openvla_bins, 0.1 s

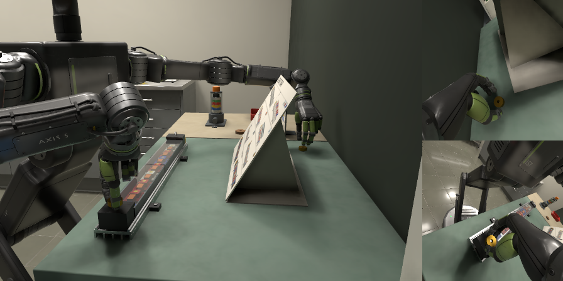R -190 114 668, 0 96 27, -39 -25 89, 20, tips 15 29 124, 24 63 125, 6 65 125, -10 43 56, -22 42 51. L 321 -4 1193, -1 96 27, -16 -27 95, 39, tips 15 -19 125, 24 -74 126, 6 -74 125, -10 -40 67, -21 -39 60. Base. Camera 368, 0 -96 -28

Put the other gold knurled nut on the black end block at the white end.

128 128 128 128 128 128 14 128 126 129 128 129 128 128 128 128 128 128 128 128 128 128 128 128 128 128 128 128 104 128 128 128 128 128 128 128 128 128 128 128 128 128 128 128 128 128 128
